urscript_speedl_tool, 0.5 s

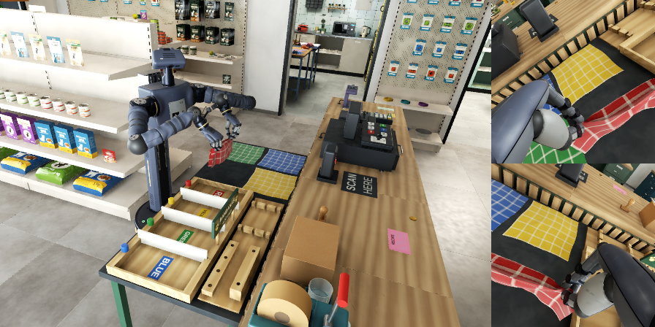R -109 741 1481, 9 98 17, 89 0 -45, 0, tips 16 29 123, 23 43 123, 5 43 123, -10 43 56, -22 42 51. L -39 743 1639, -8 98 -16, -89 0 45, 0, tips 16 -33 124, 22 -47 125, 8 -47 124, -10 -43 56, -22 -41 51. Base. Camera 929, 3 49 87, 100 -5 0

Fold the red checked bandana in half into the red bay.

speedl(in_tool([0.001, -0.002, -0.002, 0.00, 0.00, 0.00]), a=5) # right
rq_move(255) # right
set_thumb([0.000, 0.000, 0.000]) # right
set_index([0.000, 0.000, 0.000]) # right
set_middle([0.000, 0.000, 0.000]) # right
set_ring([0.000, 0.000, 0.000]) # right
set_little([0.000, 0.000, 0.000]) # right
speedl(in_tool([0.001, 0.001, -0.001, 0.00, 0.00, 0.00]), a=5) # left
rq_move(254) # left
set_thumb([0.000, 0.000, 0.000]) # left
set_index([0.000, 0.000, 0.000]) # left
set_middle([0.000, 0.000, 0.000]) # left
set_ring([0.000, 0.000, 0.000]) # left
set_little([0.000, 0.000, 0.000]) # left
set_base([0.000, 0.000, 0.000])
